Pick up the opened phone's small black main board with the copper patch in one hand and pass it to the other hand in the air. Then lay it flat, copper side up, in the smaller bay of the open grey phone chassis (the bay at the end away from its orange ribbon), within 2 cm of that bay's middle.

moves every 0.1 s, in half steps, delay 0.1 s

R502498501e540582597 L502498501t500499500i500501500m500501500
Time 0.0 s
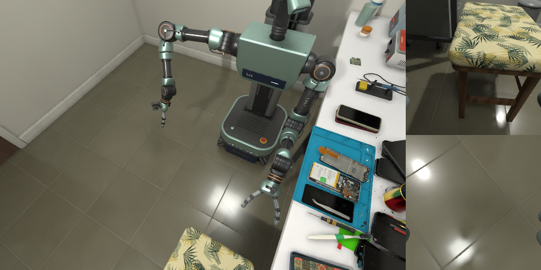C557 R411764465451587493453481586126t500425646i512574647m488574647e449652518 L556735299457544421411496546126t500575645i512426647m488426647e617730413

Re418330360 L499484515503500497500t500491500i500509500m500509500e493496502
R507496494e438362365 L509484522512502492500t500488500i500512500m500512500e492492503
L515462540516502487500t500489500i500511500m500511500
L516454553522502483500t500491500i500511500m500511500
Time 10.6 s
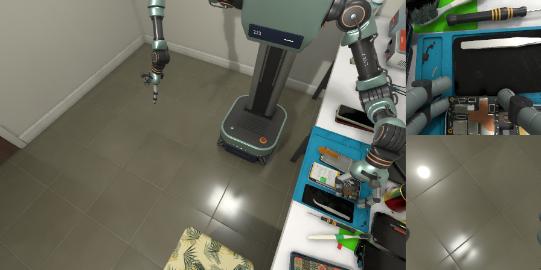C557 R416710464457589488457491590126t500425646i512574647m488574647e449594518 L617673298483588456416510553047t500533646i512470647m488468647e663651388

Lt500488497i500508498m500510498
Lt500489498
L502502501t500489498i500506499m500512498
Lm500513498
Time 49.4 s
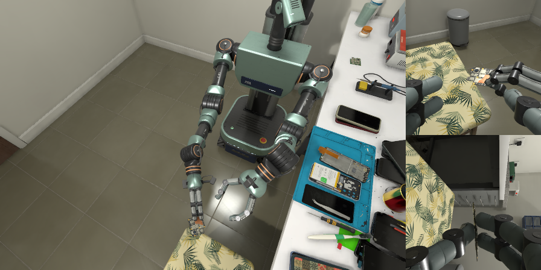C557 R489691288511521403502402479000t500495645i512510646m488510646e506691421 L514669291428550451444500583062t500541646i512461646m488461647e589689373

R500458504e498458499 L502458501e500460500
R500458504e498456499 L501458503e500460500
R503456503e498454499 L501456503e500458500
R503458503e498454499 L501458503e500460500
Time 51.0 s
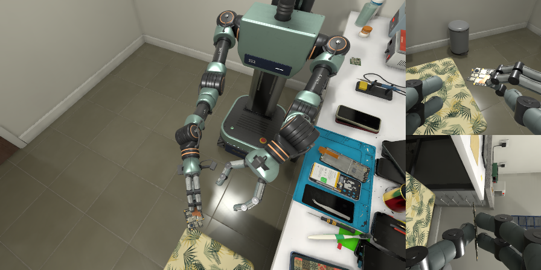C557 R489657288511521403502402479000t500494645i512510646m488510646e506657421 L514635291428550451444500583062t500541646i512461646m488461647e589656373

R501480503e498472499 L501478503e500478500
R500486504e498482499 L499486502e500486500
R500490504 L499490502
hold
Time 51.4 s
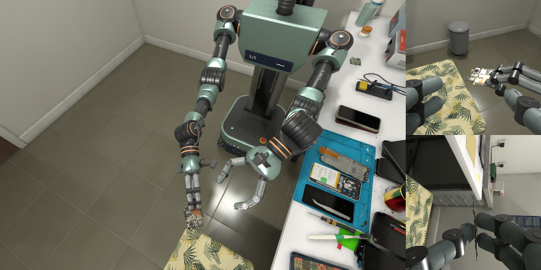C557 R489654288511521403502402479000t500494645i512510646m488510646e507652421 L514631291428550451444500583062t500541646i512461646m488461647e589651374

hold
hold
L501494503
R502490505 L501490503
R502482505e498480499 L501484503e500486500
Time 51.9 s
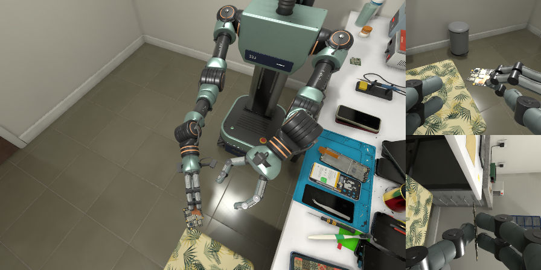C557 R489654288511521403502402479000t500494645i512510646m488510646e506651421 L514631291428550452444500583062t500541646i512461646m488461647e589651374

R503474503e498468499 L501474503e500476500
R500466504e496462499 L501466503e500468500
R500460504e498458499 L501462503e500462500
R500452504e498452499 L501454503e500456500
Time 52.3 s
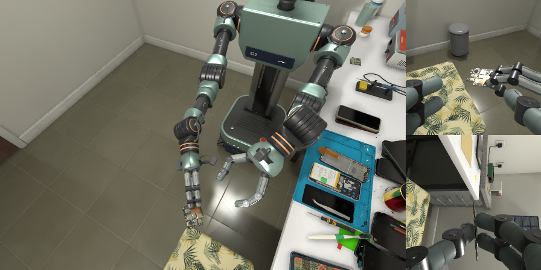C557 R489648288511521403502402479000t500494645i512510646m488510646e507647421 L514626291428550451444500583062t500541646i512461646m488461647e589646374

R502446505e498448499 L501446503e499450497
R502444505e499448497 L501444503e499448497
R502450505e498450499 L501450503e498452499
R500454504e498450499 L501456503e500456500
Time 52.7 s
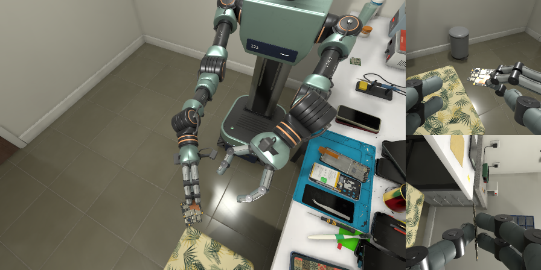C557 R489637288511521403502402479000t500494645i512510646m488510646e506637421 L514614291428550451444500583062t500541646i512461646m488461647e589636373

R501452503e496448499 L499452502e498452499
R500454504e496454499 L499456502e498456499
R502458505e498458499 L501460503e500460500
R502462505e498456499 L501462503e500462500
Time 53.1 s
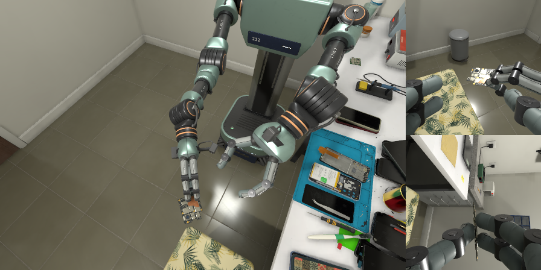C557 R489627288511521403502402479000t500494645i512510646m488510646e506628421 L514605291428550451444500583062t500541646i512461646m488461647e589626373

R502458505e498452499 L501456503e500458500
R500452504e498450499 L501452503e500454500
R500454504e496452499 L500454504e498456499
R502460505e498456499 L501462503e500462500
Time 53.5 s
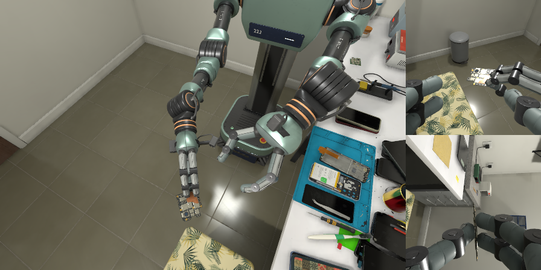C557 R489619288511521403502402479000t500494645i512510646m488510646e507619421 L514596291428550451444500583062t500541646i512461646m488461647e589618373

R502458505e498454499 L501458503e500458500
R502456505e498452499 L501456503e500456500
R502452505e496450499 L501452503e498454499
R502456505e496452499 L500458504e500458500
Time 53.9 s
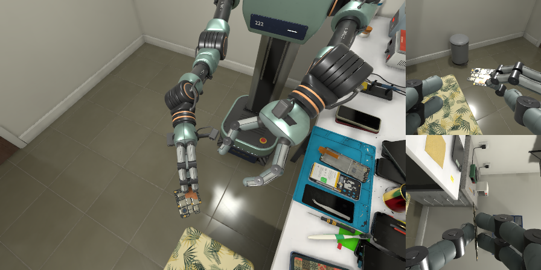C557 R489610288511521403502402479000t500494645i512510646m488510646e507611421 L514588291428550451444500583062t500541646i512461646m488461647e589609373

R500456504e496452499 L501456503e498456499
R500458504e496454499 L499458502e498458499
R500458504e496454499 L501458503e500458500
R502462505e498456499 L500462504e499462502
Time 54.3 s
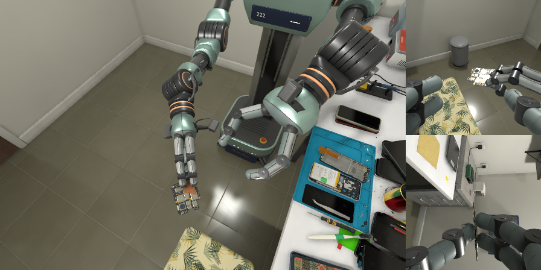C557 R489601288511521403502402479000t500494645i512510646m488510646e506602421 L514579291428550451444500583062t500541646i512461646m488461647e589600373

R502458505e498454499 L501460503e500460500
R502456505e498454499 L501458503e500458500
R502456505t500507497i500492497m500491496e498454499 L501458503e500458500
R502460505e498454499 L501460503e500458500
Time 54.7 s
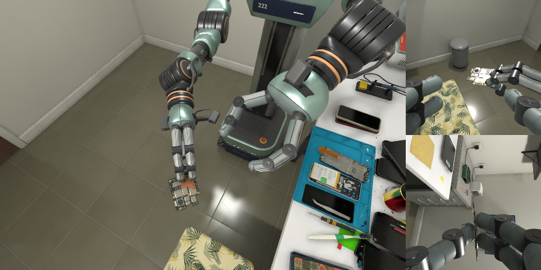C557 R489593288511521403502402479000t500494645i512510646m488510646e506593421 L514571291428550451444500583062t500541646i512461646m488461647e589592373

R502458505e496452499 L501458503e500458500
R502458505e496454499 L501458503e500458500
R500458504e496454499 L500458504e500458500
R502460507e496456499 L500460504e500460500
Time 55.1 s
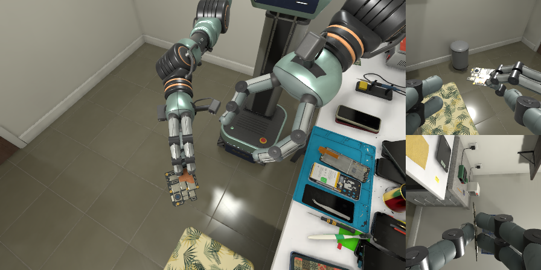C557 R490584288511521403502402479000t500494645i512510646m488510646e507585421 L514562291428550451444500583062t500541646i512461646m488461647e589583373

R502460507e498454499 L501462503e499460502
R502466505e498452499 L501468503e501464503
R502476505e496462499 L501476503e499472502
R500482504e496474500 L501482503
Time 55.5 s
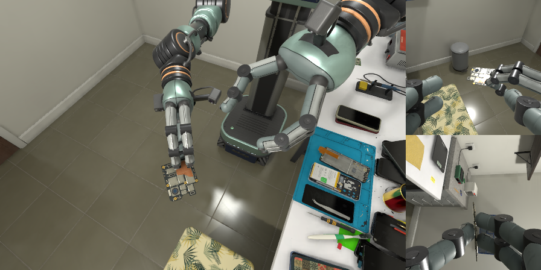C557 R490577288511521403502402479000t500494645i512510646m488510646e507576421 L514555291428550451444500583062t500541646i512461646m488461647e589575374

hold
L499494502
hold
L500494504
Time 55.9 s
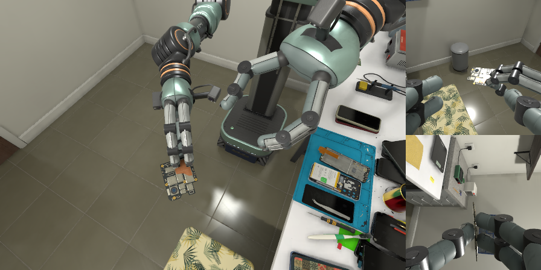C557 R489576288511521403502402479000t500494645i512510646m488510646e507574421 L514554291428550452444500583062t500541646i512461646m488461647e589573374

hold
R503498508 L502498505
R514516514502492501500 L515518506501504498500
R526542521508484501500 L534542506501510496500
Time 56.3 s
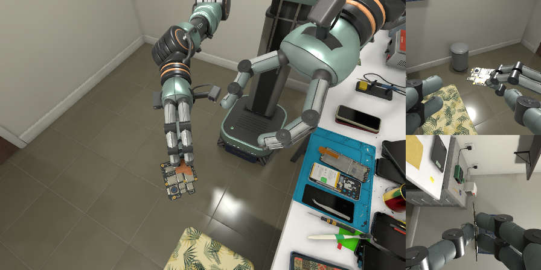C557 R490577288512521403502402479000t500494645i512510646m488510646e507574421 L515554291428550452444500583062t500541646i512461646m488461647e589573374

R540566530512476502500 L553566512503518493500
R553582539515470501500 L568580519504524491500
R562588551513464501500 L574588530502530490500
R564582556511460500500 L575586539499532491500
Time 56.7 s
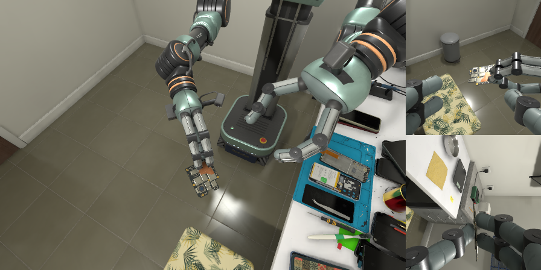C557 R499593295529530409508405471000t500494645i512510646m488510646e507581423 L526570294425555463457501590062t500541646i512461646m488461647e598583373

R565576565509458499500 L571582548497534490500
R567570572505456498500 L570580558498536489500
R565562576500454496500 L565574565497536490500
R565556582496454494500 L565572572497538490500
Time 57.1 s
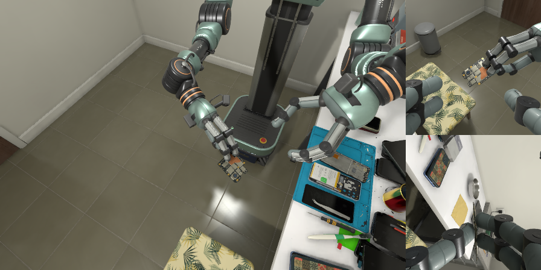C557 R514609309556534424517406470000t500494645i512510646m488510646e508590428 L542588305422560482481505598062t500541646i512461646m488461647e613597375

R562546590492454493500 L561568576497540490500
R563540594488454491500 L558566580497540492500
R551528586486460491500 L541554571496536494500
R539520572486466491500 L528546562498530495500
